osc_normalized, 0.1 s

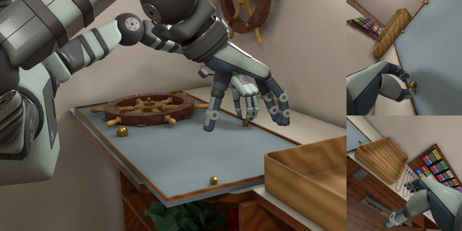R 441 -411 241, 0 1 -100, 100 7 0, 81, tips 13 -10 103, 18 89 104, 3 90 105, -11 90 102. L 629 273 44, 0 1 -100, -43 90 0, 26, tips 13 -20 105, 20 -59 105, 5 -59 105, -8 -34 56. Base. Camera 267 -1051 438, 11 96 -27, 99 -14 -7

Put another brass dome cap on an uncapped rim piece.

[0.000, 0.000, 0.000, 0.000, 0.000, 0.000, -1.00, 0.000, 0.000, 0.000, 0.000, 0.000, 0.000, 0.000, 0.000, 0.000, 0.000, 0.000, 0.000, 0.000, -0.001, -0.028, 0.000, 0.000, 0.000, 0.35, 0.000, 0.000, 0.000, 0.000, 0.000, 0.000, 0.000, 0.000, 0.000, 0.000, 0.000, 0.000, 0.000, 0.000, 0.000]
